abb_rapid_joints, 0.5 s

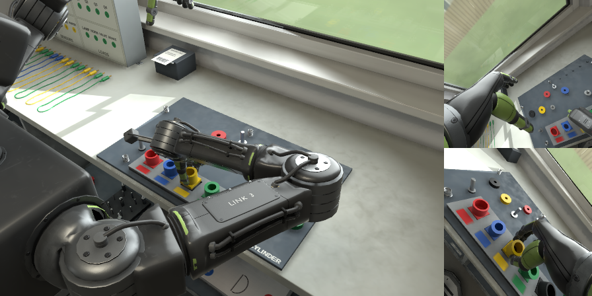R joints 86 27 -98 124 45 -78 83, 407 -2 57, -1 0 -100, 94 35 -1, 31, tips 15 23 124, 24 68 126, 6 69 125, -10 42 56, -22 41 51. L joints 111 20 -56 84 70 -115 55, 490 85 425, 0 0 -100, -100 0 0, 96, tips 15 12 123, 21 -106 124, 4 -106 125, -13 -107 122, -28 -104 102. Torso joints 400. Base. Camera -62 -485 709, 59 48 -65, 61 -79 -2
T_ROB_R: MoveAbsJ [86.2,26.7,-97.6,123.6,45.3,-77.7,83.1], vmax, fine, tool0;
T_ROB_R: g_MoveTo 30.9;
T_ROB_R: Set_thumb [15.0,22.6,124.1];
T_ROB_R: Set_index [23.7,67.8,125.5];
T_ROB_R: Set_middle [6.3,69.2,125.4];
T_ROB_R: Set_ring [-9.7,42.5,55.9];
T_ROB_R: Set_little [-21.9,41.4,50.9];
T_ROB_L: MoveAbsJ [110.5,19.6,-55.9,84.3,69.8,-115.5,55.4], vmax, fine, tool0;
T_ROB_L: g_MoveTo 96.0;
T_ROB_L: Set_thumb [15.0,12.0,123.1];
T_ROB_L: Set_index [21.1,-105.6,124.2];
T_ROB_L: Set_middle [4.0,-106.2,125.3];
T_ROB_L: Set_ring [-12.6,-106.9,121.5];
T_ROB_L: Set_little [-28.1,-104.4,102.2];
Set_torso [400.4];
Set_base [0.0,0.0,0.0];

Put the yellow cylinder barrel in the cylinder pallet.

T_ROB_R: MoveAbsJ [85.1,27.1,-98.2,123.1,44.1,-76.2,82.3], vmax, fine, tool0;
T_ROB_R: g_MoveTo 15.9;
T_ROB_R: Set_thumb [15.9,33.7,122.0];
T_ROB_R: Set_index [22.9,62.4,124.3];
T_ROB_R: Set_middle [6.2,63.7,123.6];
T_ROB_R: Set_ring [-9.9,42.0,56.4];
T_ROB_R: Set_little [-21.3,40.6,51.4];
Set_base [0.1,-0.1,0.0];
